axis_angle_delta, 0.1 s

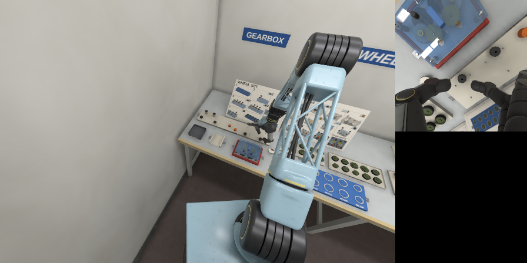R 654 -281 52, 3 2 -100, 96 28 3, 39, tips 0 -32 157, 30 123 158, 0 30 160, -30 124 157. Base. Camera 16 199 930, 63 -3 -78, -5 -100 0

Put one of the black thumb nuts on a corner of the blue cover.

position: 0.9 -1.0 -1.2; rotation: -0.12 -0.10 -0.99 4.7; gripper: 3.9; thumb: 0.0 0.0 0.1; index: 0.0 0.1 -0.1; middle: 0.0 0.0 0.0; ring: 0.0 0.0 0.0
base: 0.0 0.0 0.0
